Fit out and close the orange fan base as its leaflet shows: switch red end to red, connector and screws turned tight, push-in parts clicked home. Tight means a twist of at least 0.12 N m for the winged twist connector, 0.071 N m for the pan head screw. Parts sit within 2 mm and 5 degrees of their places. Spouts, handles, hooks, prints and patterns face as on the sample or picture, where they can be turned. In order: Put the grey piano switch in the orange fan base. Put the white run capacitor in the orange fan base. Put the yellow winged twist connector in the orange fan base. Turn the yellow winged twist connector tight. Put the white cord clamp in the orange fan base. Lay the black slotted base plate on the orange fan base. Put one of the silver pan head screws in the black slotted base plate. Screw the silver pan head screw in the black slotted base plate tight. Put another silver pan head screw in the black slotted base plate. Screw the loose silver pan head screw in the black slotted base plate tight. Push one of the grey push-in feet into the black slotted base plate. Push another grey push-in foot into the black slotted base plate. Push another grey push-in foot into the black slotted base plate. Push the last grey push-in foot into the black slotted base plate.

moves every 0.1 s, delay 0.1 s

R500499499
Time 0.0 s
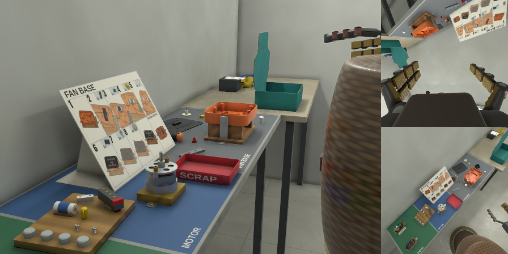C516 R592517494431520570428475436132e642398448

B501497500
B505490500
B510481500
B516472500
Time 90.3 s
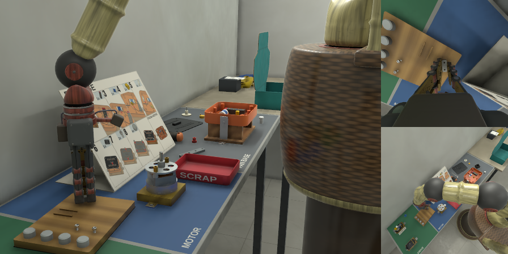C516 R442596449500600500471500596013e501439460

hold
R502497501
R502493501
R502486501
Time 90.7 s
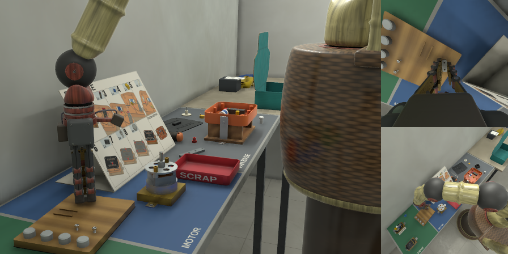C516 R442595449500600500471500596012e502438460

R503476502500501500500
R506466504500502500500
R511456509500504500500
R516450513500505500500
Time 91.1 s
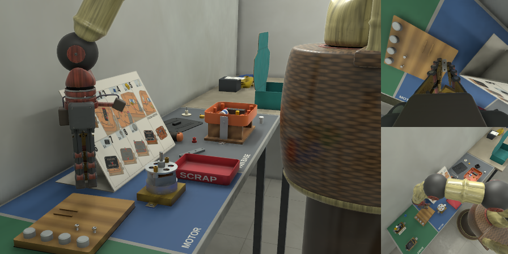C516 R444583451499600500474500597012e506427462

R521449519500506499500
R527454524500506499500
R533466530500506499500
R539477535500507499500
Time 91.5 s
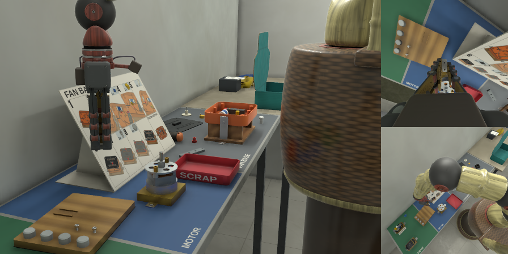C516 R454564460499600500482500598012e516408469

R542488538500506499500
R542495540501505499500
R540499543501505499500
R538499545501505499500
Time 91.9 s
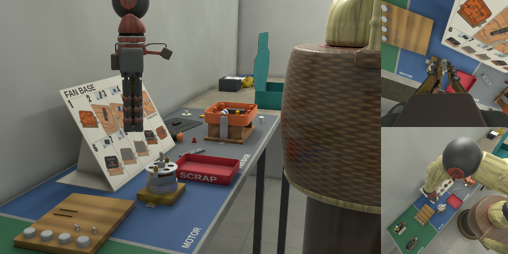C516 R471561477499600500491500600012e524400479

R537499546501505499500
R535499547501505500500
R534499548501506500500
R534499549500507499500
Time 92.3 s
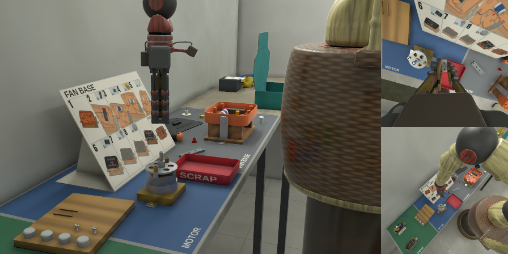C516 R485562497499600499499501600012e530397491

R532498549500507499500
R532499550501507499500
R531499550502506500500
R532499550501506500500
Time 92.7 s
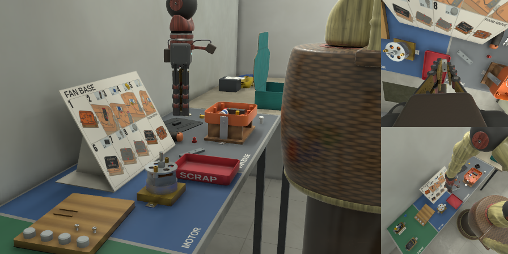C516 R498562518500600499508501600012e536395504

R531498550501506499500
R531498551501506499500
R531499551501506499500
R531499551501506500500
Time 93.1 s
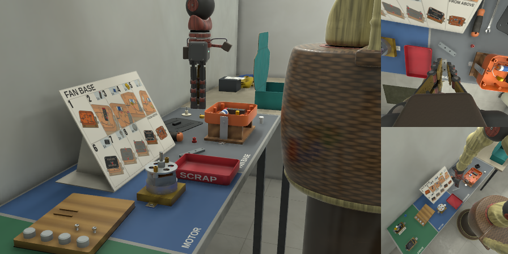C516 R510561539500600499517501599012e544395518

R531499551501505500500
R531499551501505499500
R530499551501506499500
R530500551501506499500
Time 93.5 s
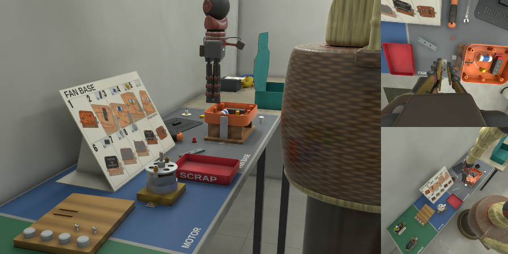C516 R522562560500600499525501597012e552396531

R529505548501506499500
R526511542501506499500
R517521528
R507527513501502500500
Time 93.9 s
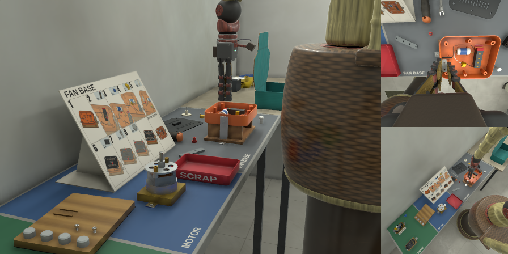C516 R532567577500600498532502595012e557402542

R502524503
R500515500
R500506499501500500500
hold
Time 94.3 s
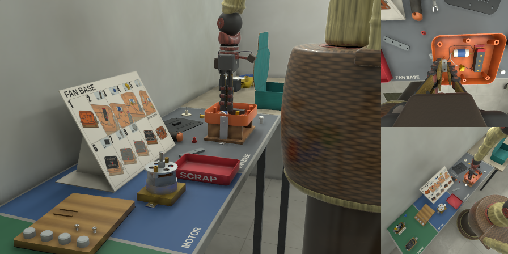C516 R532574578500600499533501594012e555408546

hold
hold
hold
R499498498
hold
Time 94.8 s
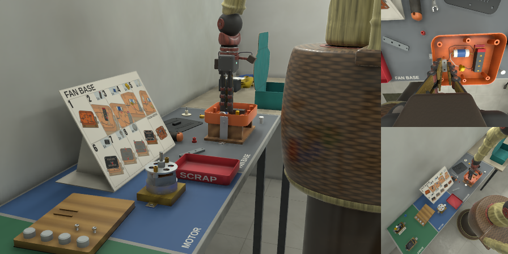C516 R532574578500600499533501594012e555408546

hold
R500499498
hold
hold
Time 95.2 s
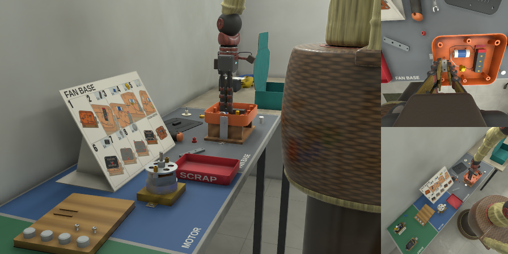C516 R532575578500600499533501594012e555408546

R500502499
R501507498
R501510498500501500500
R501510499
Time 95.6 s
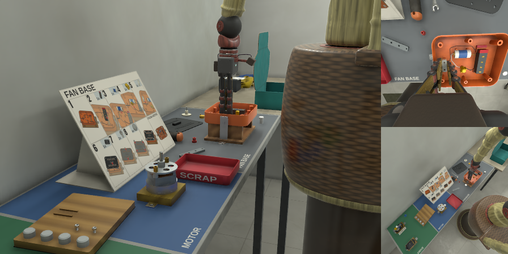C516 R532578578500600499534501594012e554410547

R500508499
R501506498501500500500
R500502499
R501500498
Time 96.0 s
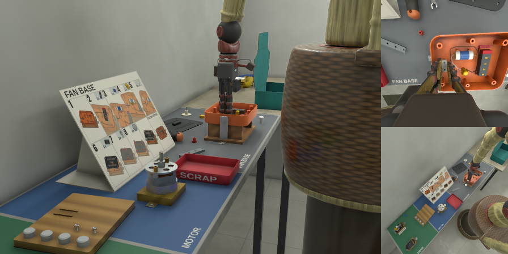C516 R532581578500600500534500594012e553413548

hold
hold
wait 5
R501500498
R501502498
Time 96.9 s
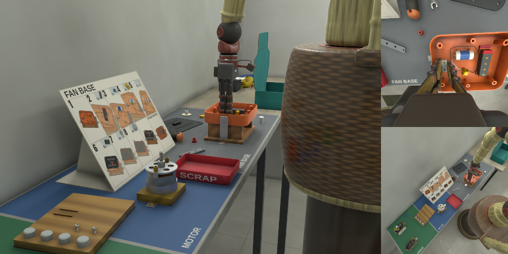C516 R532581577500600500534500594012e553413548

R501503499
R501503499
hold
hold
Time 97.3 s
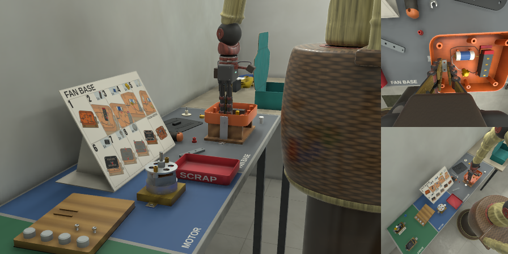C516 R532582578500600500534500594012e553414549

R501503498
R501506498
R501510498
R501514498
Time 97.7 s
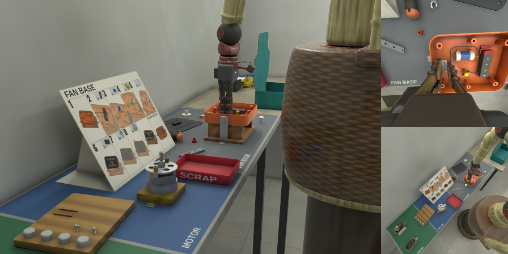C516 R532582578500600500534500594012e552414549

R501517498
R501516498
hold
hold
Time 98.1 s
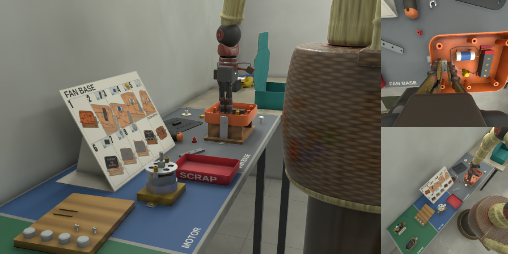C516 R532583577501600501535498594012e551415549

R501508498498499500510
R501501498498499500504
R501500498
R502499498
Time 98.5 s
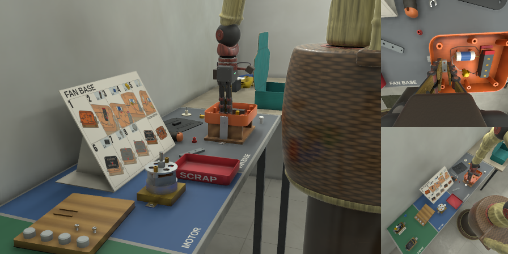C516 R532583578502600500534499594015e552415549

hold
hold
R501496498
R501491498
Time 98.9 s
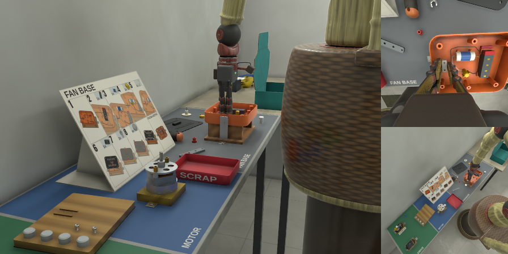C516 R532583577501600500534500594017e552414549

R501488499500501501500
R501488499
R500492499
hold
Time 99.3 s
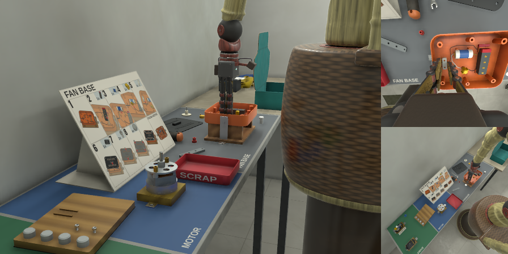C516 R532579577500600500535500594017e554411547

hold
hold
R501498499500500500484
hold
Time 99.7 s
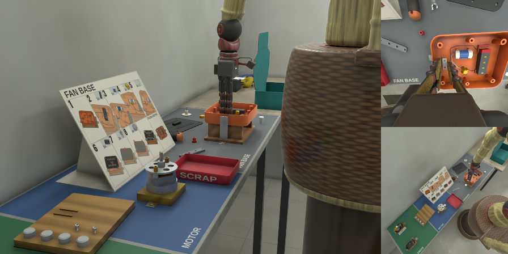C516 R532579577500600499535501594017e554411547

hold
hold
hold
hold
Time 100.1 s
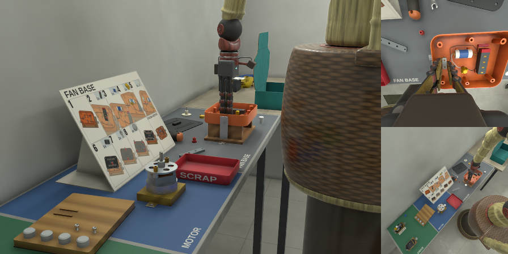C516 R532579577500600499535501594009e554411547

Re493501505
hold
R500499498
R500501499
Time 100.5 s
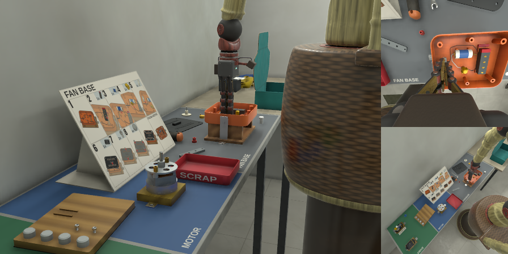C516 R532579577500600499535501594000e553411548

R500505499
R501508499
R501509498
R501511498
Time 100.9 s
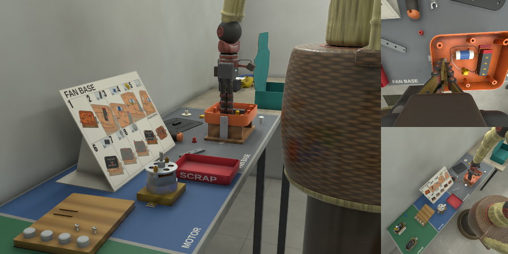C516 R532581577500600499535500594000e553413549

R501516498
R501519499
R501522499
R501523499
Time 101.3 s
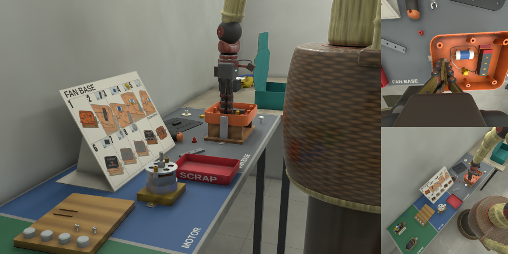C516 R532581577500600500535500594000e552414550

hold
hold
R501519499500500500524
R501514498
R501505498
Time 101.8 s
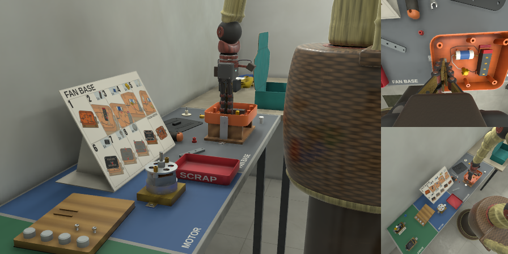C516 R532581577500600500535500594000e552413549

R501496498
R501490499
R501488498
hold
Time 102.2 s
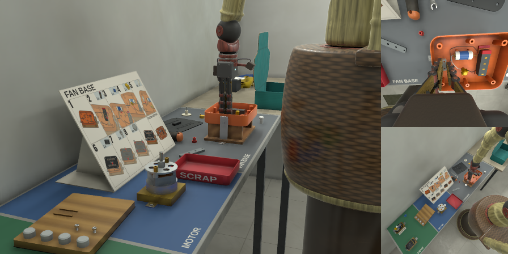C516 R532579578501600499535500594020e553410548

R502495497
hold
hold
R500499499
